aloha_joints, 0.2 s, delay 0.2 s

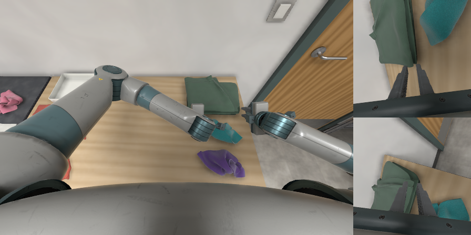R joints 12 62 -43 138 11 -76 149, 502 -339 903, 67 -5 -74, -74 -11 -66, 24. L joints 68 2 -108 118 25 -106 27, 493 -82 903, 67 0 -74, -74 0 -67, 23. Torso joints 801. Base. Head 0 60. Camera 121 -3 1509, 50 0 -87, 0 -100 0
[1.184, 0.031, -1.893, 2.051, 0.432, -1.843, 0.476, 0.18, 0.207, 1.075, -0.756, 2.404, 0.196, -1.321, 2.604, 0.19, 0.801, 0.000, 0.000, 0.000, 0.001, 1.045]

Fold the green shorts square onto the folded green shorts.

[1.174, 0.092, -1.842, 2.073, 0.458, -1.821, 0.506, 0.20, 0.356, 0.987, -0.795, 2.336, 0.336, -1.416, 2.492, 0.28, 0.801, 0.000, 0.000, 0.000, 0.001, 1.045]
